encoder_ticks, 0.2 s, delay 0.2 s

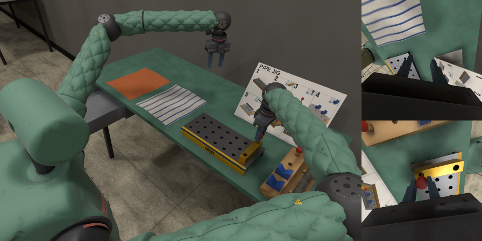R joints 117 26 -114 91 114 -79 134, 825 -40 986, 0 0 -100, -97 -25 0, 27. L joints 127 44 -117 82 115 -93 108, 861 349 1130, 0 0 -100, 96 -27 0, 46. Torso joints 515. Base. Camera 141 -471 1665, 42 64 -64, 85 -52 4
3382,2338,754,3086,3348,1153,3570,27,3490,2544,721,2984,3356,988,3275,46,515,0,0,2048

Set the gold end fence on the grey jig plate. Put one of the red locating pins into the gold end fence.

3377,2338,750,3089,3343,1160,3572,0,3490,2544,721,2984,3356,987,3275,46,515,0,0,2048
